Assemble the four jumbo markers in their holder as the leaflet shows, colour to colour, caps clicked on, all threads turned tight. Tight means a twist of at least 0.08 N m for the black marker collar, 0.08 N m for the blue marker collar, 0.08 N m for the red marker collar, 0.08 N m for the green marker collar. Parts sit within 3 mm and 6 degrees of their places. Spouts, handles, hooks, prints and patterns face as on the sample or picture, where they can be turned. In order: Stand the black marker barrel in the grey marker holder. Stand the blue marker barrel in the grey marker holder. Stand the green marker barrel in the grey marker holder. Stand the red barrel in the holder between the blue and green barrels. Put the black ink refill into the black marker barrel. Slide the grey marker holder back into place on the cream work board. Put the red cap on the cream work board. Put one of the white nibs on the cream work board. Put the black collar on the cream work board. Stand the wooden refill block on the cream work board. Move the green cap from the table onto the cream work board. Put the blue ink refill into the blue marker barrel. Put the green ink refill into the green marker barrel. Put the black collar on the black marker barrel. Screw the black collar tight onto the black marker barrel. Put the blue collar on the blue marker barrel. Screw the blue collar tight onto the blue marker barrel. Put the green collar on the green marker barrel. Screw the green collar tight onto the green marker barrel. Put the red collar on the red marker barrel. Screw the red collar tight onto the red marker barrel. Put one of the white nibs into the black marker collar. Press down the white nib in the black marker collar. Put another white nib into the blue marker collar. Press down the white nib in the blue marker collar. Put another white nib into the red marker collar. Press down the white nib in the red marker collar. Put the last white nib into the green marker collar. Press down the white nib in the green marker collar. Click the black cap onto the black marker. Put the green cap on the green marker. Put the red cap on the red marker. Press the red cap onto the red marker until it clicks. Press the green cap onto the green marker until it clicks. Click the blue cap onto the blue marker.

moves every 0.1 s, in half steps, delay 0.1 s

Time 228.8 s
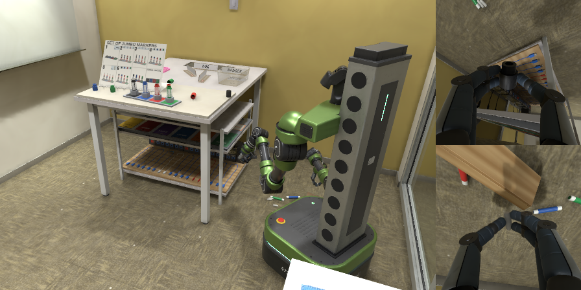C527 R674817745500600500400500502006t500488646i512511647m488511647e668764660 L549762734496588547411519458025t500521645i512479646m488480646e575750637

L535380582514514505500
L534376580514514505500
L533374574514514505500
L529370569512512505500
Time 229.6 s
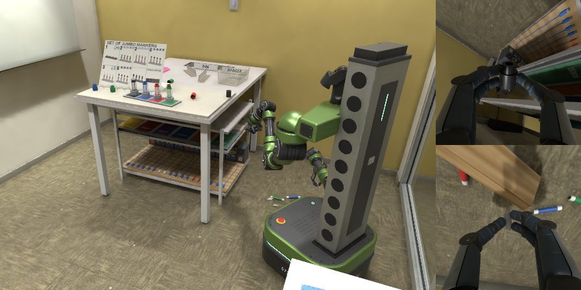C527 R674817745500600500400500502006t500488646i512511647m488511647e668764660 L559721758500581559405519474025t500521645i512479646m488480646e579728662

L511354540508510506500
L505352534508510508500
L497350526507510509500
L488350518505508509500
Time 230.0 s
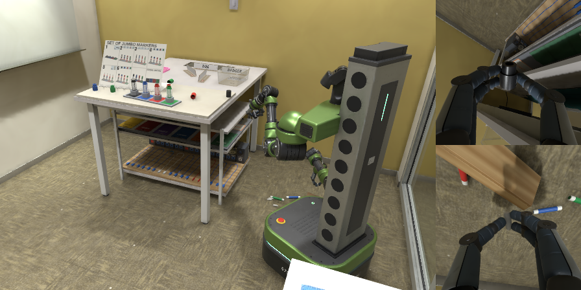C527 R674817745500600500400500502006t500488646i512511647m488511647e668764660 L561698765501578562403516481025t500521645i512480646m488480646e580713671

L478352510503508510500
L468354503501508510500
L455356494497508511500
L442360485495506512500
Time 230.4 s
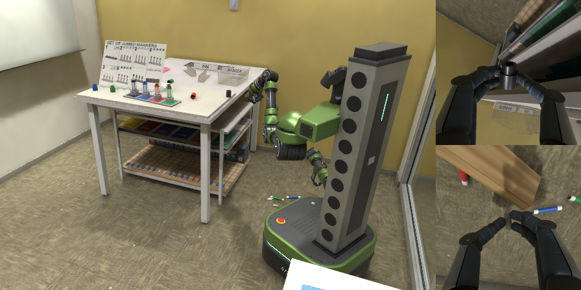C527 R674817745500600500400500502006t500488646i512511647m488511647e668764660 L557674768499578563402511486025t500521645i512480646m488480646e578696678

L429370474491506513500
L416380465487504514500
L403396458483504515500
L393410451481504514500
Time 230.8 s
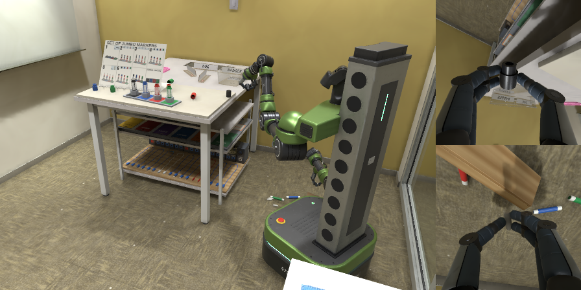C527 R674817745500600500400500502006t500488646i512511647m488511647e668764660 L545653764495581558401503489025t500521645i512480646m488480646e572677681

L383428443478504512500
L377444436476502511500
L373462431473502507500
L372476427471502506500
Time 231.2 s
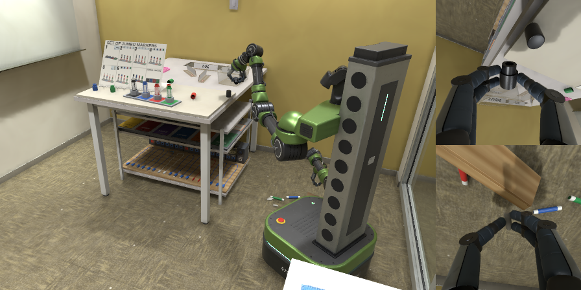C527 R674817745500600500400500502006t500488646i512511647m488511647e668764660 L526641755491588547401494491025t500521645i512480646m488480646e562663680

L373490423468502505500
L374502420468502503500
L378512417468502498500
L379522415470502496500
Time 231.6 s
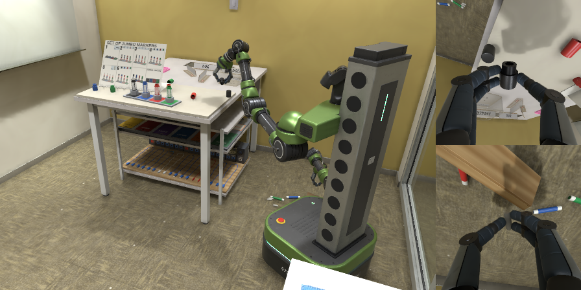C527 R674817745500600500400500502006t500488646i512511647m488511647e668764660 L505640743489594531401490493025t500521645i512480646m488480646e550656676

L384530410469504494500
L388536408469504492500
L396540410472504489500
L406542414474502488500
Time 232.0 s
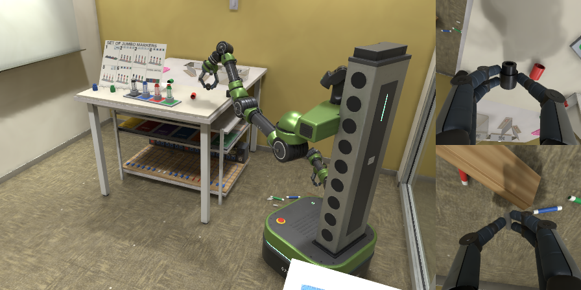C527 R674817745500600500400500502006t500488646i512511647m488511647e668764660 L486645729493599514400493497025t500521645i512480646m488480646e538654670

L421542424478502489500
L437538436481500491500
L461526457
L481514476
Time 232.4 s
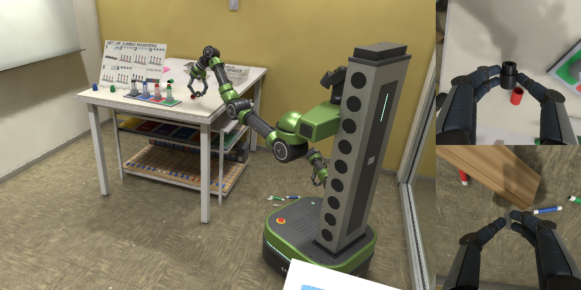C527 R674817745500600500400500502006t500488646i512511647m488511647e668764660 L473652717499600501400499498025t500521645i512480646m488480646e529654664

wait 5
L502498499
hold
L502496499
hold
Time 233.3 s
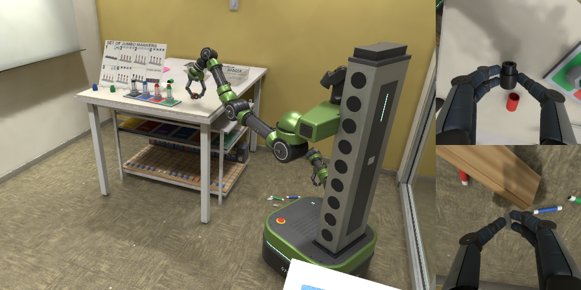C527 R674817745500600500400500502006t500488646i512511647m488511647e668764660 L471654715500600500400500498025t500521645i512480646m488480646e527655663

hold
hold
hold
L501516498
L501534498
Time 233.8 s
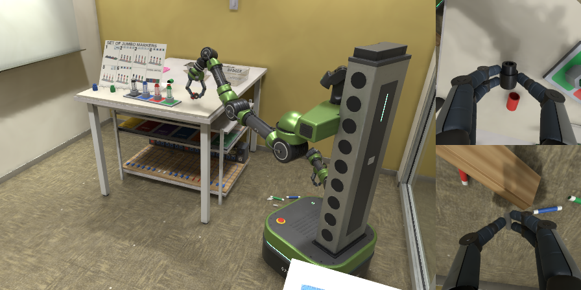C527 R674817745500600500400500502006t500488646i512511647m488511647e668764660 L471653715500600500400500498025t500521645i512480646m488480646e527655663

L501546498499502498500
L499544498
L499528498
L501514498500500500500
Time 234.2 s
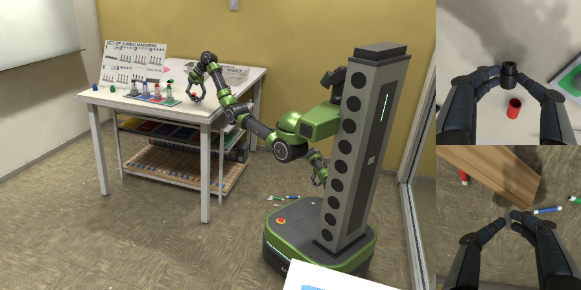C527 R674817745500600500400500502006t500488646i512511647m488511647e668764660 L471659715500600500400500499025t500521645i512480646m488480646e526662664

hold
hold
hold
Lt500493498i500507498m500506499
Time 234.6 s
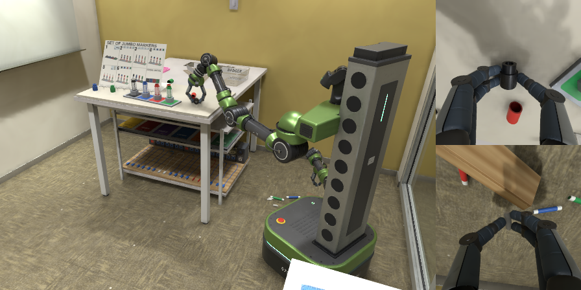C527 R674817745500600500400500502006t500488646i512511647m488511647e668764660 L471661715500600500400500499025t500522645i512480646m488480646e526664664

Lt500497499i500502499m500502499
Lt500501500i500499500m500499500
Lt500502500i500498500m500498500
Lt500503500i500497500m500497500
Lt500504500i500495500m500495500
Lt500507500i500493500m500492500
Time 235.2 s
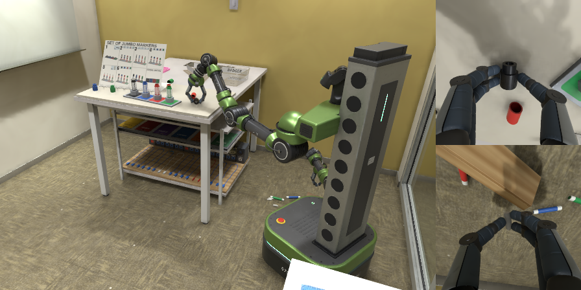C527 R674817745500600500400500502006t500488646i512511647m488511647e668764660 L471661715500600500400500499029t500524645i512478646m488478646e526664664

hold
hold
hold
Lm500499500
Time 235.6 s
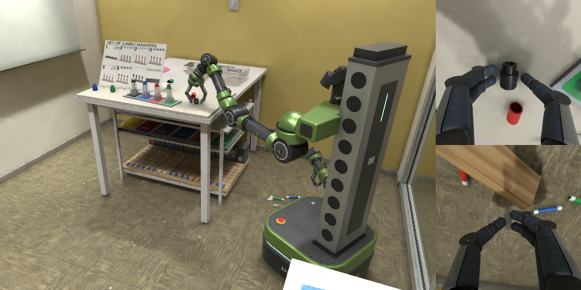C527 R674817745500600500400500502006t500488646i512511647m488511647e668764660 L472661715500600500400500499043t500531645i512471646m488471646e526664664

hold
Li500499500
L499488498
L499476498
L499458498
L501446498
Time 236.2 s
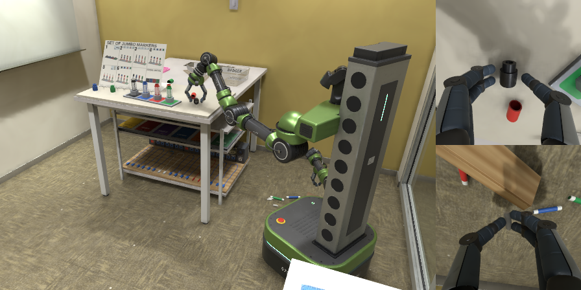C527 R674817745500600500400500502006t500488646i512511647m488511647e668764660 L471659715500600500400500499044t500531645i512470646m488470646e526662664

L502444499
L502450499
L501466498
L501482498
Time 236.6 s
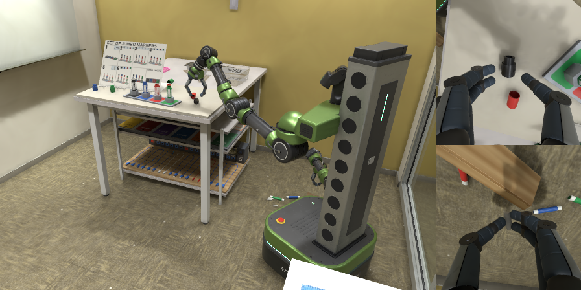C527 R674817745500600500400500502006t500488646i512511647m488511647e668764660 L471651715500600500400500499044t500531645i512470646m488470646e527652663

hold
hold
L485498481500496500500
L467496461500492500500
L444496432500486500500
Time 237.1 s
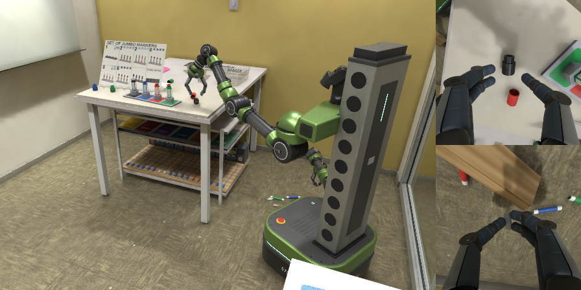C527 R674817745500600500400500502006t500488646i512511647m488511647e668764660 L471650715500600500400500498044t500531645i512470646m488470646e527650662

L431494413501482502500
L422494397501478502500
L419494387500476500500
L418494382500474500500
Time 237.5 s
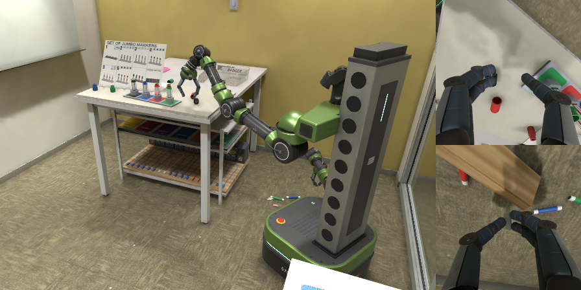C527 R674817745500600500400500502006t500488646i512511647m488511647e668764660 L461649703500600500401500489044t500531645i512470646m488470646e520651657

L419496379500474500500
L423496378500476500500
L425498378500476500500
L429498376500476500500
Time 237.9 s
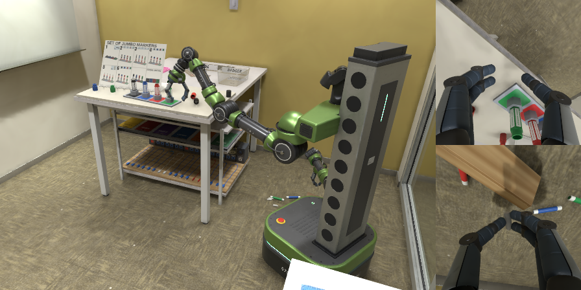C527 R674817745500600500400500502006t500488646i512511647m488511647e668764660 L447648684500600500403500475044t500531645i512470646m488470646e511652648

L432498373500474500500
L438498372500474500500
L441498369501474502500
L445498368499476502500
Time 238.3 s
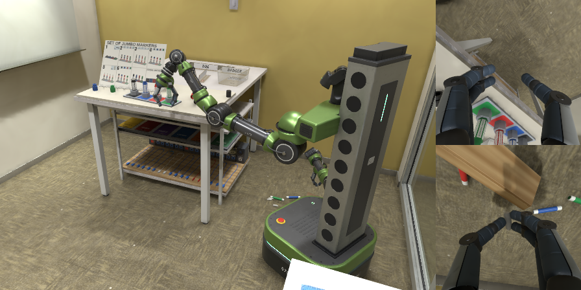C527 R674817745500600500400500502006t500488646i512511647m488511647e668764660 L435648664500600500408500462044t500531645i512470646m488470646e503652637

L451498366498476501500
L458498369498476501500
L463498373500476500500
L472498391500480500500
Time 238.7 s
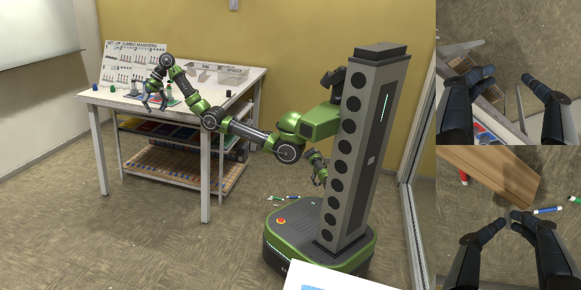C527 R674817745500600500400500502006t500488646i512511647m488511647e668764660 L425648642500600500414500449044t500531645i512470646m488470646e497652626

L480498412500484500500
L491498446
L497498474
hold
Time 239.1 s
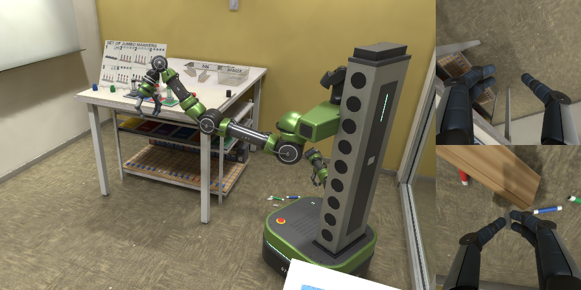C527 R674817745500600500400500502006t500488646i512511647m488511647e668764660 L421648627500600500419500441044t500531645i512470646m488470646e494652617

L501498498
hold
hold
B505499500
B516497500
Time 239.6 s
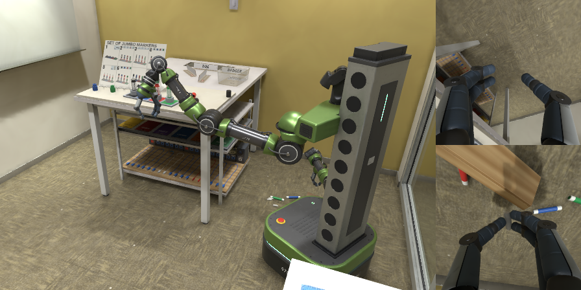C527 R674817745500600500400500502006t500488646i512511647m488511647e668764660 L421649626500600500420500440044t500531645i512470646m488470646e494653617

B532494500
B544492500
B548491500
B543492500
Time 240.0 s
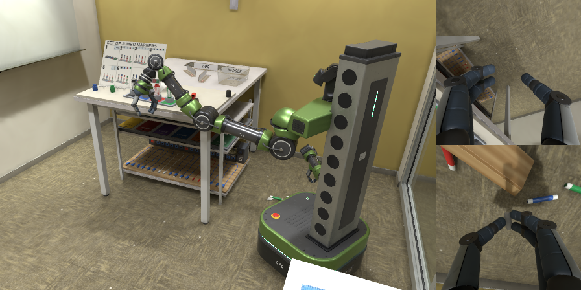C527 R668817758500600500400500502006t500488646i512511647m488511647e663764671 L414649639500600500420500440044t500531645i512470646m488470646e488653627

B531495500
B514498501
hold
hold
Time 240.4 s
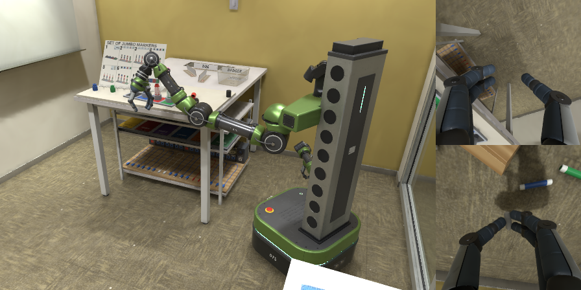C527 R662817768500600499400500502006t500488646i512511647m488511647e656764683 L408649649500600500420500440044t500531645i512470646m488470646e482653639

hold
hold
hold
hold
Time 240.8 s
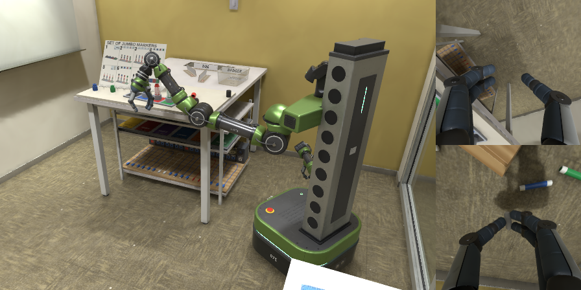C527 R662817767500600500400500502006t500488646i512511647m488511647e657764683 L409649648500600500420500440044t500531645i512470646m488470646e482653639

hold
R498480523498492501500
R494460547498482501500
R490436575496472501500
R485420589496466499500
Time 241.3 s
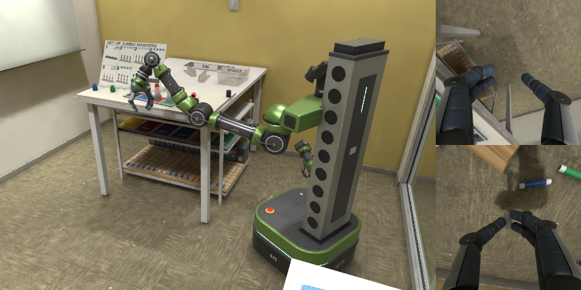C527 R662815771500600499400500499006t500488646i512511647m488511647e656763686 L409649648500600500420500440044t500531645i512470646m488470646e482653639

R480406599498462499500
R474398601498460501500
R471392599501460502500
R468388596501460502500
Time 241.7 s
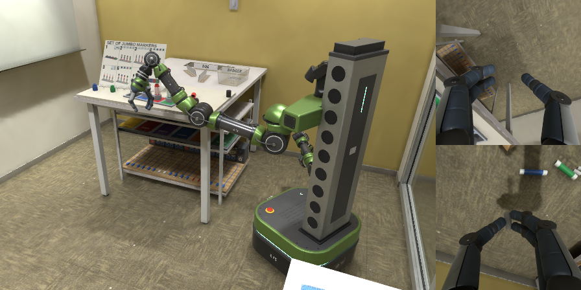C527 R659801786501600497402500478006t500488646i512511647m488511647e654761700 L409649648500600500420500440044t500531645i512470646m488470646e482653639

R464384589502462501500
R461382583504464501500
R457380576507464502500
R454378573507466502500
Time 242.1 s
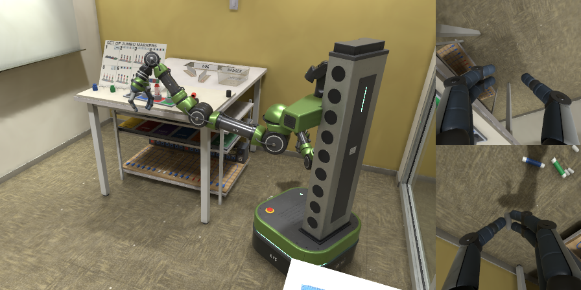C527 R654782801501600498409500457006t500488646i512511647m488511647e651756715 L409649648500600500420500440044t500531645i512470646m488470646e482653639

R450376566509466502500
R446374560509466502500
R443372555511468501500
R441370549511468501500
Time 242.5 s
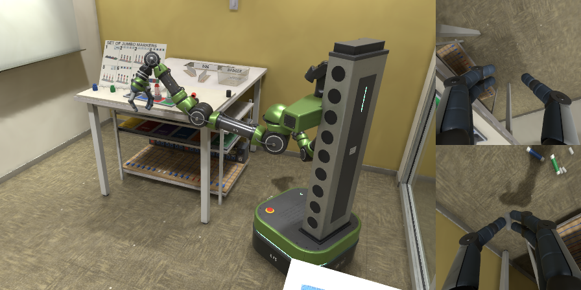C527 R646762813500600502420501441006t500488646i512511647m488511647e647749728 L409649648500600500420500440044t500531645i512470646m488470646e482653639

R437370542511468503500
R433370535511470503500
R431370529513470503500
R427370522515470502500
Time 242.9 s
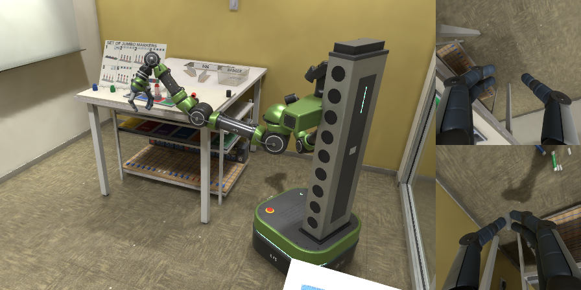C527 R636741821498600508432504427006t500488646i512511647m488511647e642740739 L409649648500600500420500440044t500531645i512470646m488470646e482653639

R428372516515470502500
R424372509515472502500
R422374503516472504500
R418374498516472504500
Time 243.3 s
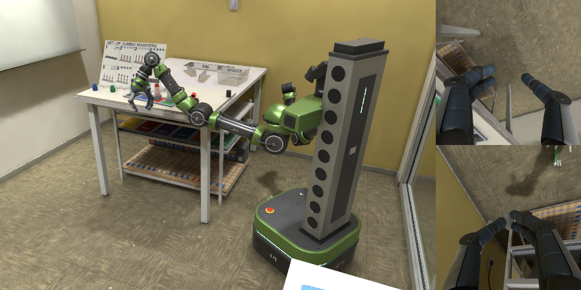C527 R623720824496599515445510417006t500488646i512511647m488511647e635730746 L409649648500600500420500440044t500531645i512470646m488470646e482653639

R418376489516472504500
R417378484516472504500
R415380478516474506500
R413382472516474506500
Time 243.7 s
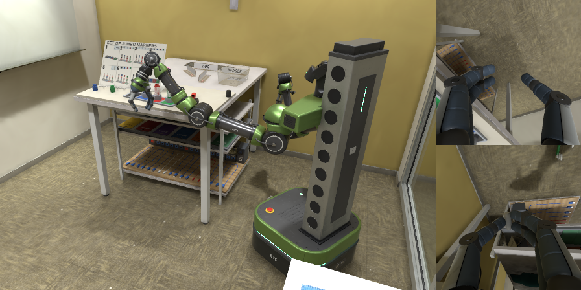C527 R609699824491597523458517411006t500488646i512511647m488511647e626720751 L409649648500600500420500440044t500531645i512470646m488470646e482653639

R414384466516474506500
R412386460516474506500
R411390454514474506500
R411394448514474506500
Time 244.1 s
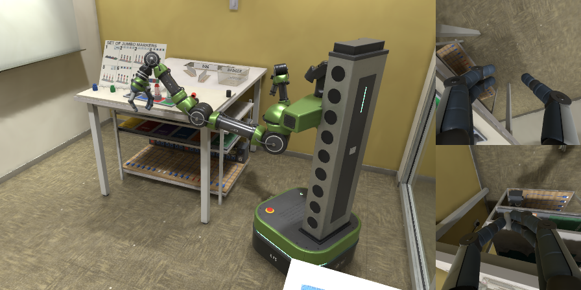C527 R595680819484594530471525407006t500488646i512511647m488511647e617709753 L409649648500600500420500440044t500531645i512470646m488470646e482653639

R409398442514474506500
R410400438514474506500
R409404432512474507500
R407410426510472508500
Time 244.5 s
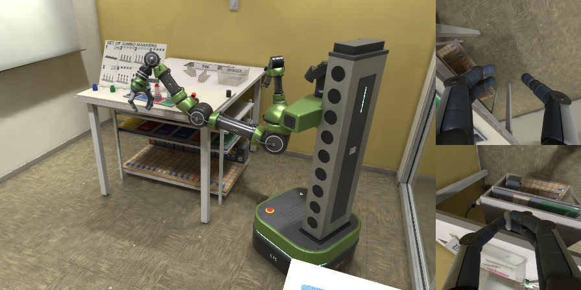C527 R579663811477591535484532406006t500488646i512511647m488511647e606699751 L409649648500600500420500440044t500531645i512470646m488470646e482653639

R407416420508472508500
R406422416508472506500
R407428411508472506500
R406434408505472505500
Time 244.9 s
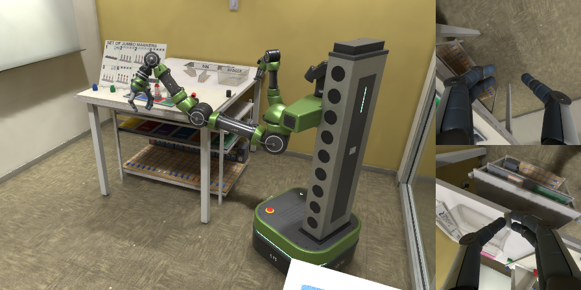C527 R563649798468588535497537407006t500488646i512511647m488511647e595689746 L409649648500600500420500440044t500531645i512470646m488470646e482653639

R407440403503472503500
R406446401502472501500
R407456397500470500500
R406464393499470496500
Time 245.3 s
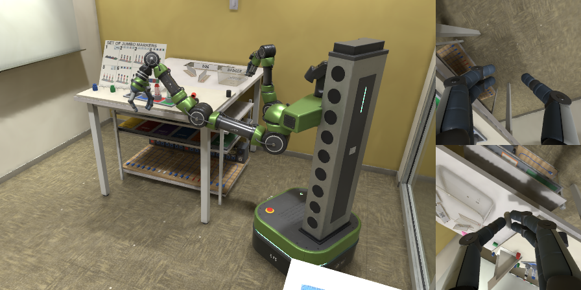C527 R547639783462587532512539409006t500488646i512511647m488511647e585681737 L409649648500600500420500440044t500531645i512470646m488470646e482653639

R407476389496470495500
R407484387495470491500
R408494384495470489500
R410504384494470485500
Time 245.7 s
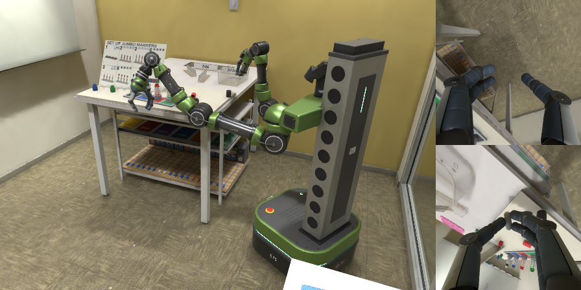C527 R530634765459588524528537412006t500488646i512511647m488511647e576675725 L409649648500600500420500440044t500531645i512470646m488470646e482653639

R413514381493470481500
R416522382492470479500
R420532381491470475500
R422538381493470473500
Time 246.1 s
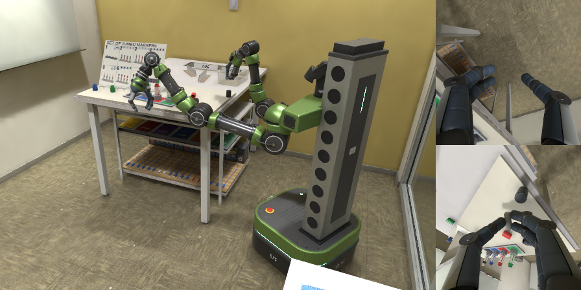C527 R515636746466593514546530416006t500488646i512511647m488511647e570670713 L409649648500600500420500440044t500531645i512470646m488470646e482653639

R428548381492470471500
R430554382493470469500
R440558386493472467500
R446560393495474468500
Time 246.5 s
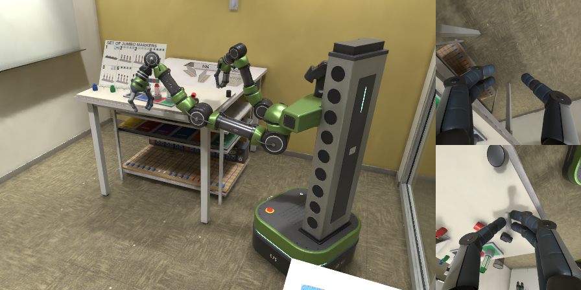C527 R502644727480598505564517425006t500488646i512511647m488511647e566667700 L409649648500600500420500440044t500531645i512470646m488470646e482653639

R458558408496478472500
R467550426496482476500
R481532453
R494516477498494492500
